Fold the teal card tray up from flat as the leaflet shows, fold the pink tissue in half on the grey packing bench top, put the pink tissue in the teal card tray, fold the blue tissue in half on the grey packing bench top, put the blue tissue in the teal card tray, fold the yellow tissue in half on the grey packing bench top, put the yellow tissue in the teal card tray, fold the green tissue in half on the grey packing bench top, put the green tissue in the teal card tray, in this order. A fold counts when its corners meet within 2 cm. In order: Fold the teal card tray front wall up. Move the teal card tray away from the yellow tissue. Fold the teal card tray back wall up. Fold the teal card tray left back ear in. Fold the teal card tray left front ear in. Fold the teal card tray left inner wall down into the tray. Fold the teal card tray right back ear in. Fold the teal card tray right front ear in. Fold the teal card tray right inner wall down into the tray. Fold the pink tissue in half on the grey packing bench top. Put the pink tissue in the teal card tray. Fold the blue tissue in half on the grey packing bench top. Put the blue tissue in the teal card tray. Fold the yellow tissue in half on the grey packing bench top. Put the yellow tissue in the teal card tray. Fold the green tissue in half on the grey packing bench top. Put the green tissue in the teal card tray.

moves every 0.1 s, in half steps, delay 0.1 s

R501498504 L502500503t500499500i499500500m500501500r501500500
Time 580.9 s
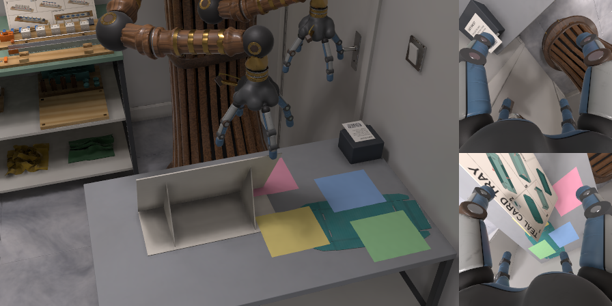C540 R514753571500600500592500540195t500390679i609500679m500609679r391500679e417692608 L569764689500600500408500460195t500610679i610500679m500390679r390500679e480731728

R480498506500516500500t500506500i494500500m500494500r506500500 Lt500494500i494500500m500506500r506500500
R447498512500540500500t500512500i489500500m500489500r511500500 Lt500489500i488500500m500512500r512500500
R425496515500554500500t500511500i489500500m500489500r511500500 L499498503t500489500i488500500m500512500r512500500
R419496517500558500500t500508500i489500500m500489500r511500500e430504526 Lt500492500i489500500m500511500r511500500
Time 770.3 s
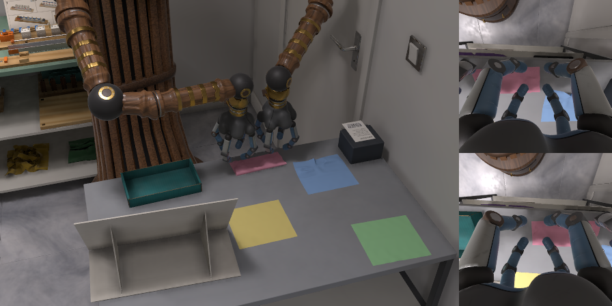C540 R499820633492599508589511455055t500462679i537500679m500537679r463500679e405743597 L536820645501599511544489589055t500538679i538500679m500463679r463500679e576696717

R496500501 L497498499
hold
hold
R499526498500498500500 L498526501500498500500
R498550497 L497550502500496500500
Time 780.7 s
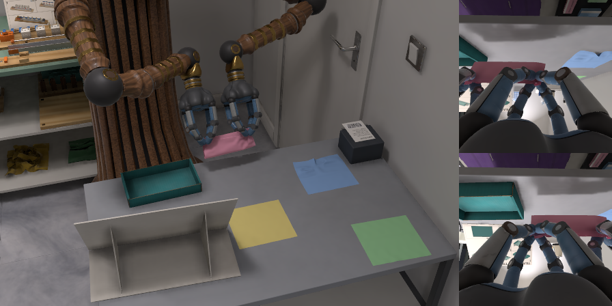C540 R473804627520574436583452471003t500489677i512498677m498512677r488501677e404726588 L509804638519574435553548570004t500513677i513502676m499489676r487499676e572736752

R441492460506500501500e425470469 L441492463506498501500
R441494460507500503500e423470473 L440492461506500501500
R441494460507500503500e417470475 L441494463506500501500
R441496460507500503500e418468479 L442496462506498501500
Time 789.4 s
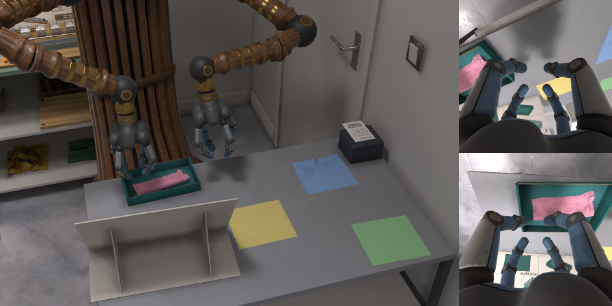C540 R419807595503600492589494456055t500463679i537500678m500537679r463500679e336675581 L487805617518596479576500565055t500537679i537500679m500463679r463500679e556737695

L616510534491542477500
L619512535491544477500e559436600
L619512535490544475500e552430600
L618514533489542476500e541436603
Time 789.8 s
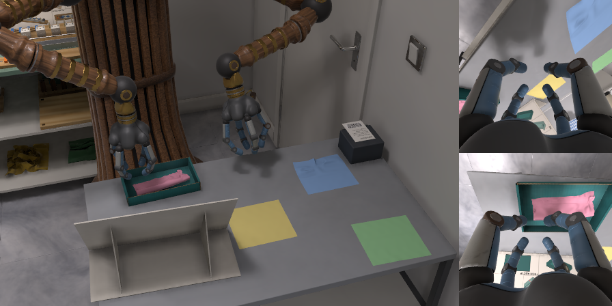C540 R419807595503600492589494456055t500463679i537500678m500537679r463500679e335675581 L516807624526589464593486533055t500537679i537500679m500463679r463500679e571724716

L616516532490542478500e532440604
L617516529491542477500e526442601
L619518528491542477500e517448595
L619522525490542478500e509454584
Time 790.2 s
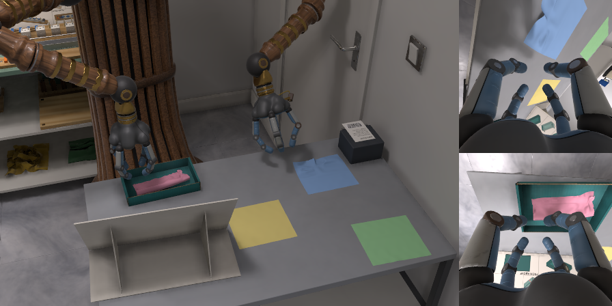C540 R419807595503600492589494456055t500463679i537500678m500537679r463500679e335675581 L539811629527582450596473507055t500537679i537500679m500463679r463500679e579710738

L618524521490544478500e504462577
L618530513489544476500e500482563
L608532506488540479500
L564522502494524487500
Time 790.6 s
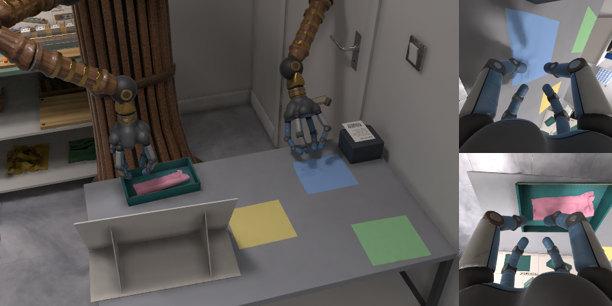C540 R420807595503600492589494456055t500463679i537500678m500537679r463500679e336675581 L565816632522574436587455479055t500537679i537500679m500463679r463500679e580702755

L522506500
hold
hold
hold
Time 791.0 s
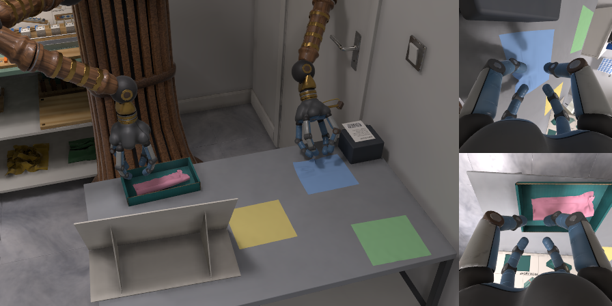C540 R420807595503600492589494456055t500463679i537500678m500537679r463500679e336675581 L573819633519571432582450471055t500537679i537500679m500463679r463500679e580703759

hold
L497498499
L495498496
hold
hold
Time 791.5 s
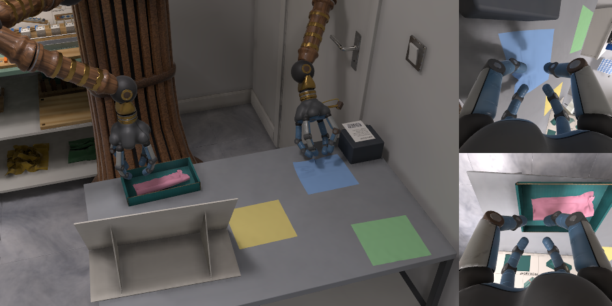C540 R420807595503600492589494456055t500463679i537500678m500537679r463500679e336675581 L573819632519571432582450471055t500537679i537500679m500463679r463500679e580703758

hold
L505518489
L508538480
L504534485
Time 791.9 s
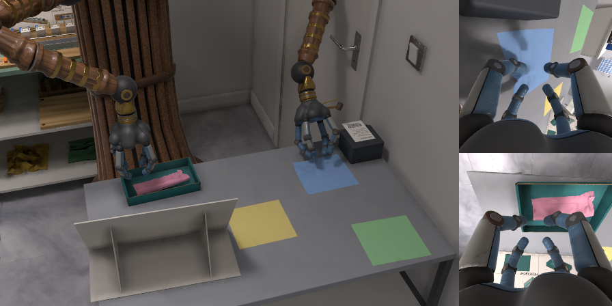C540 R420807595503600492589494456055t500463679i537500678m500537679r463500679e336675581 L573819632520571432582450471055t500537679i537500679m500463679r463500679e580705757

L501518497
hold
L497500502
L494500502
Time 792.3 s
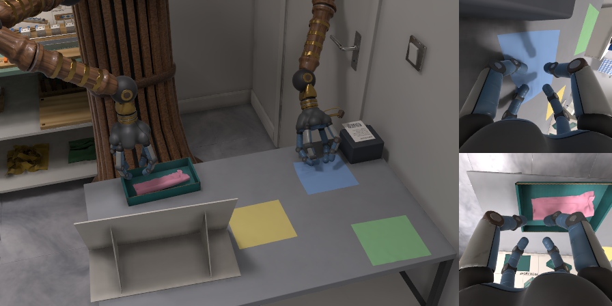C540 R420807595503600492589494456055t500463679i537500678m500537679r463500679e336675581 L574826629519571432582450471054t500537679i536500678m499463678r463500679e579709755

L488500503i502499501m502499501
L480500506
L474500508500498500500m502498501
L472500509i502498501
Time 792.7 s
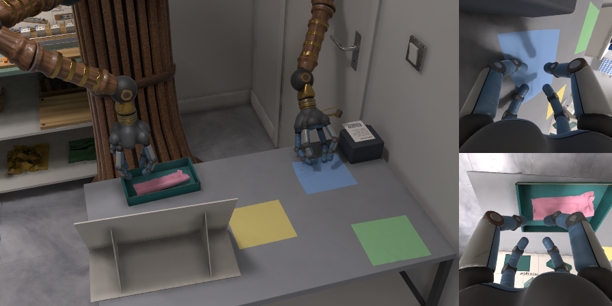C540 R420807595503600492589494456055t500463679i537500678m500537679r463500679e336675581 L572826630520571432582450471053t500537679i536501678m500465678r463500679e579710756

L471500510m501496501
L472500509i502498501
L471500510498498501500i503498501
L471500510m501496501
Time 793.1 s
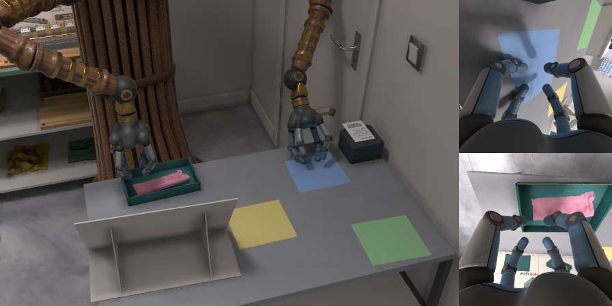C540 R420807595503600492589494456055t500463679i537500678m500537679r463500679e336675581 L567826631520571433582450472053t500537679i537501679m500465678r463500679e579712757

L471500510i503497501m501496502
L472500509
L472502509500498500500
L471502510m501496501
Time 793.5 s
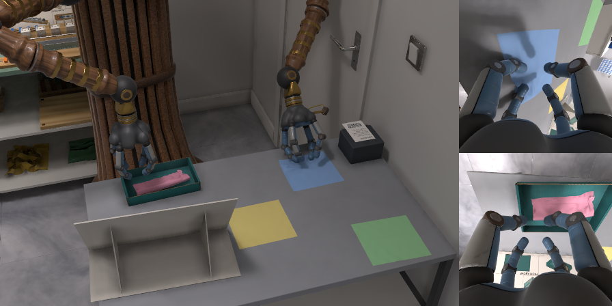C540 R420807595503600492589494456055t500463679i537500678m500537679r463500679e336675581 L561826633521571432582450473054t500537679i537500679m500463679r463500679e578714759

L471502510
L472502512
L472502512
L472502509
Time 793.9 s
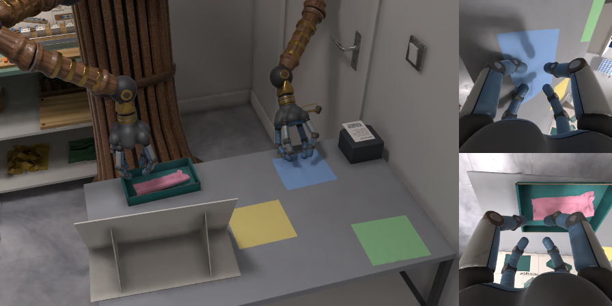C540 R420807595503600492589494456055t500463679i537500678m500537679r463500679e336675581 L555826635521571433583450474054t500537679i537500679m500463679r463500679e577717760

L472502509i502497501
L472502509m501495501
L472502509500502500500
L471500510i503497501
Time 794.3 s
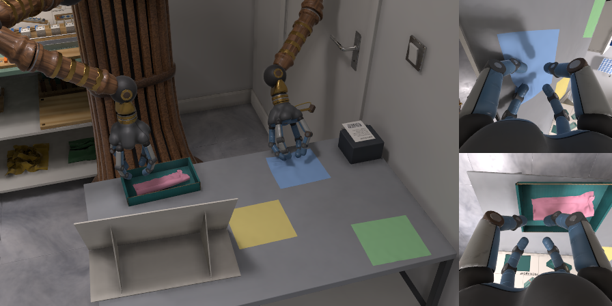C540 R420807595503600492589494456055t500463679i537500678m500537679r463500679e336675581 L550826637521571433583450474054t500537679i537500679m500463679r463500679e577719761

L474500511m502495502
L474502511i503497501
L471502510
L471502510500502500500
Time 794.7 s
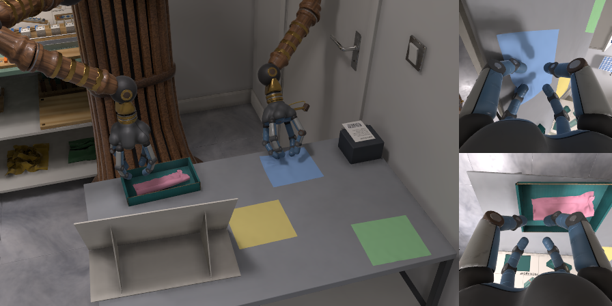C540 R420807595503600492589494456055t500463679i537500678m500537679r463500679e336675581 L545825639521571432582450473055t500537679i537500679m500462679r463500679e576721762

L472502509m502496501
L472502509i503498501
L472502509
L472502509500502500500
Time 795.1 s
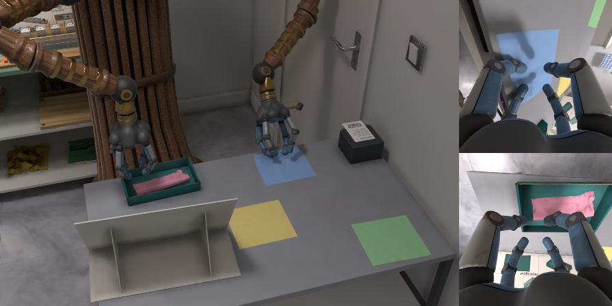C540 R420807595503600492589494456055t500463679i537500678m500537679r463500679e336675581 L539825640520571432582450472055t500537679i537500679m500463679r463500679e575723762

L472502509
L478502508
L485502506
Lm501496502
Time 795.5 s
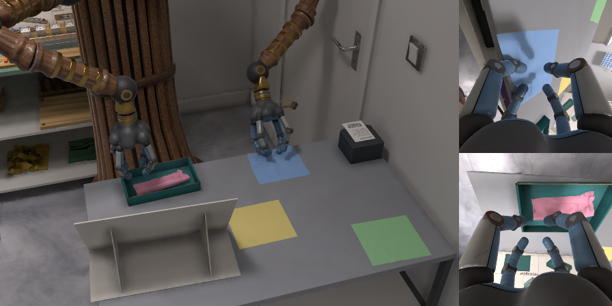C540 R420807595503600492589494456055t500463679i537500678m500537679r463500679e336675581 L534825642520571432582450471055t500537679i537500679m500463679r463500679e575725762

hold
Li503499501
hold
Lm501496501
hold
R506498505
R544500528503500501500 L498490501
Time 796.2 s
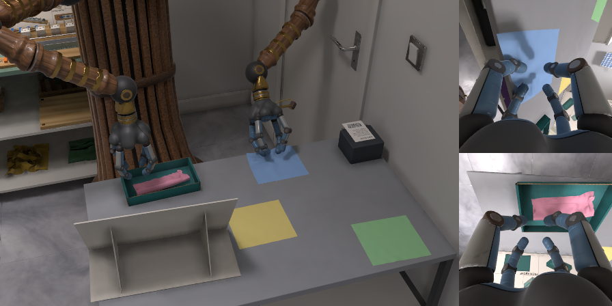C540 R420807595503600492589494456055t500463679i537500678m500537679r463500679e336675581 L533825642520571432582450471055t500537679i537500679m500463679r463500679e575725762

R584502552505502504500e598528476 L498480501501496502500
R603504562505502504500e623532478 L505472504509472513500i499500500m499500500
R607504565505502504500e621538485 L510470508517446525500i498501499m499502499
R603504562505502504500e622538494 L513474513521436527500m499503499
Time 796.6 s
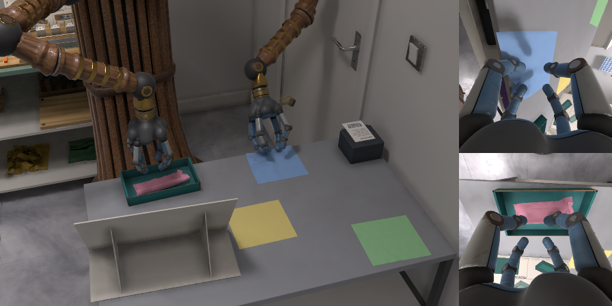C540 R435807604501600495589497455055t500463679i537500678m500537679r463500679e352680577 L534822642522573436586454477058t500537679i540499680m501460680r463500679e575723761

R603504562504500502500e622536501 L521482517522432529500
R603508562506500501500e611538506 L525490519522432529500
R603508562506502501500e609540515 L525496519524432527500
R602510561507502503500e611540521 L527500518524432527500
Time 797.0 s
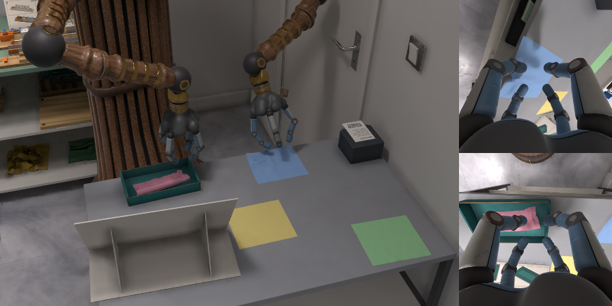C540 R458809618498600499589501454055t500463679i537500678m500537679r463500679e379688577 L539819647530587462595475518055t500537679i538500679m500462679r463500679e575728756

R603512558504502502500e609536527 L527502518524432527500
R603516558504502502500e606538534 L528504520523432530500
R605516557506502501500e600544540 L528504520523432530500
R603520555506502501500e601544547 L530504518524432527500
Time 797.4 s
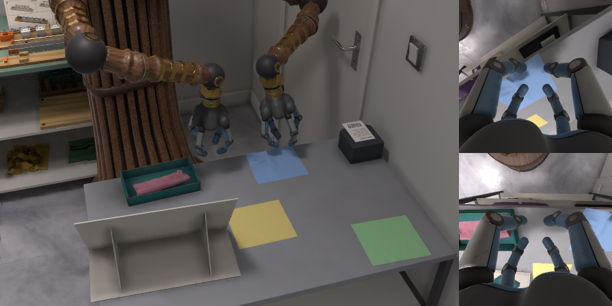C540 R481812631495600503588506452055t500463679i537500678m500537679r463500679e403696583 L545820652521597491579488560055t500537679i538500679m500462679r463500679e572736752

R602526554506500501500e598546554 L526504516523438526500
R602534546506500501500e592554560 L515504511514462517500
R593538540503502501500e581550561 L503500505503486505500
R553528524502502499500e549532539
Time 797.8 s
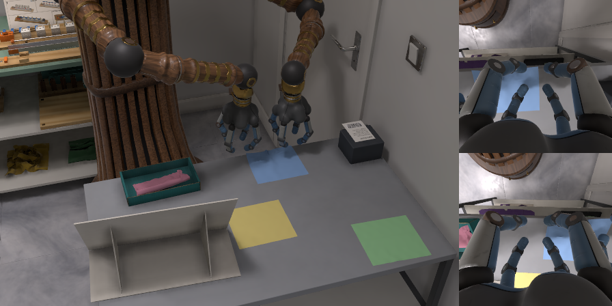C540 R505818642491599508587511452055t500463679i537500678m500537679r463500679e425706595 L550821656502599511549489586055t500537679i538500679m500462679r463500679e569741749

R515508507e512510511
R498496497e496504498 L497496499
Re497506499
hold
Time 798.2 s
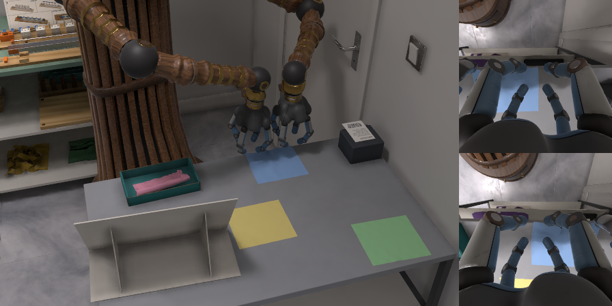C540 R512821645491599509587512451055t500463679i537500678m500537679r463500679e431710599 L550821656502599511548489587055t500537679i538500679m500462679r463500679e569742749

hold
hold
R496500501 L498498504
L498498504
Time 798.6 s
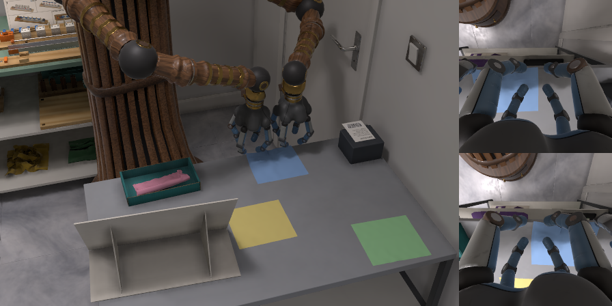C540 R512821645492599509587511451055t500463679i537500678m500537679r463500679e431710599 L550821656502599511549489587055t500537679i538500679m500462679r463500679e569741750

hold
hold
R498522504 L494522502
R497542507500498500500 L489544505500498500500
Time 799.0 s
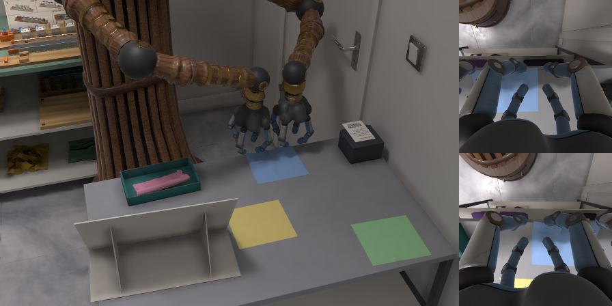C540 R512822645492599509587511451055t500463679i537500678m500537679r463500679e430710599 L550821656502599511549489587055t500537679i538500679m500462679r463500679e569741750

R497538507e508522512 L491538504
R498518501 L497518502
R496506501
hold
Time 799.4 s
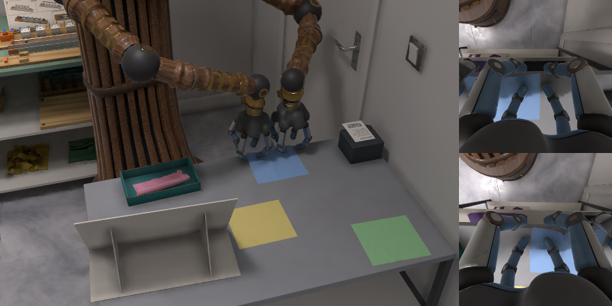C540 R512829646492599509587511452055t500463679i537500678m500537678r463500679e432714601 L549829657502599511548489587055t500537679i538500679m500463679r463500679e568745750

R492502503m499501501 L498502504
R490502507 L498502508
R487502509 L498500511
R485502510m500502502 L498500511502502499500
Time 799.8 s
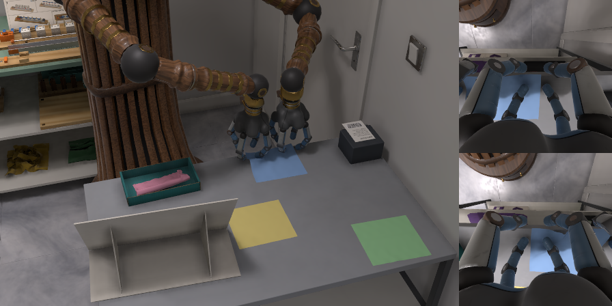C540 R512829646492599508587511452054t500463679i537500678m500536678r463500679e431714601 L549829657502599511548490587054t500537679i538500679m500464678r463500679e567745751

R484502509 L498500511m501498501
R484502509 L497500514
R487504509501502502500 L496500512
R490504510 L497500509m500498502
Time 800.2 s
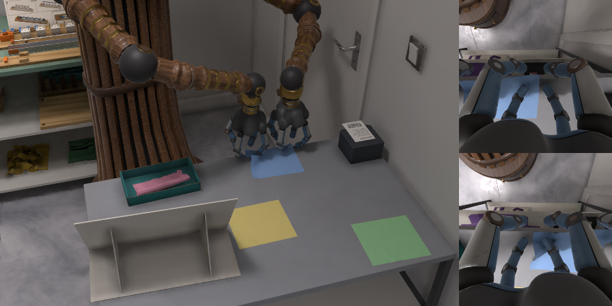C540 R510829648493599508587510452055t500463679i537500678m500538679r463500679e430714600 L549829659502599511548490587054t500537679i538500679m500463678r463500679e567745753

R491504508
hold
R495504503
hold
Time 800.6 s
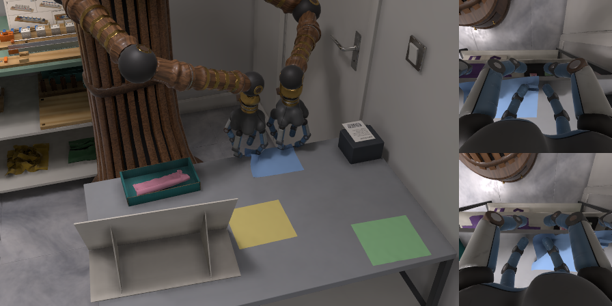C540 R509829649493599508587510451056t500463679i537500678m500538679r463500679e430714600 L548829661502599511548490587055t500537679i538500679m500462679r463500679e567745754

Rm501500501 Lm500499501
hold
Lm500500501
R497496502 L497496502
R498486501 L496486501
R501468494e501482497 L497468492
R502456489m500499499e498474494 L500456486m500500499
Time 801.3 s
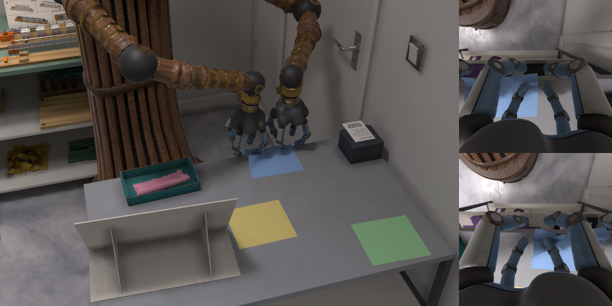C540 R509827649492599508587511451056t500463679i537500678m500538680r463500679e430713600 L548827661502599511548489587056t500537679i538500679m500462680r463500679e568745754

R500470490 L500468490
R496490498 Lm500500499
L498496501
R498498501
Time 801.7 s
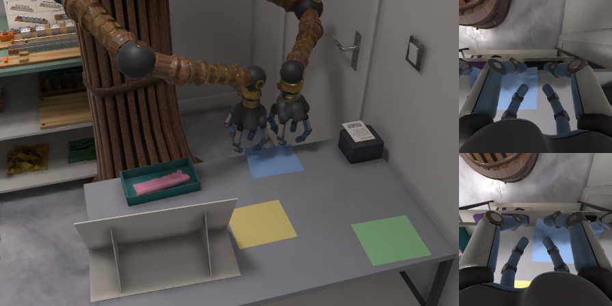C540 R509822648492599509587511451055t500463679i537500678m500537679r463500679e430710598 L548822659502599511548489587055t500537679i538500679m500462679r463500679e569742752

hold
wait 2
L494498499
hold
hold
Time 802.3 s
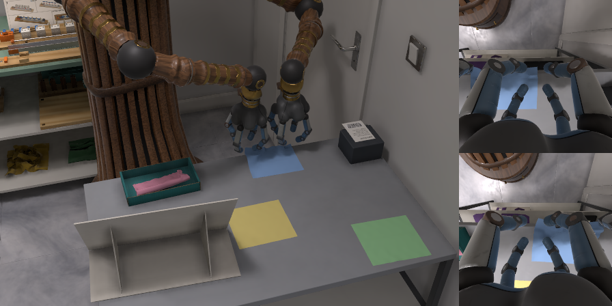C540 R509822648492599509587511451055t500463679i537500678m500537679r463500679e430709599 L548822659502599511548489587055t500537679i538500679m500462679r463500679e569742752

L498498501
hold
R499504503 L498512501
R501514504 L501534502e497508495
R503520505 L501540502
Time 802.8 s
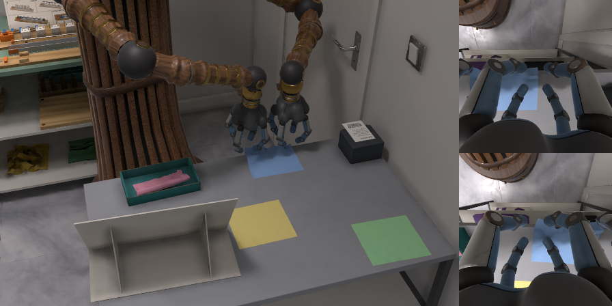C540 R510822648492599509587511451055t500463679i537500678m500537679r463500679e430710599 L548823659502599511548489587055t500537679i538500679m500462679r463500679e569743752

R505522507 L501526502
R502516506 L498510501
R499506503
R498500501 L497500502
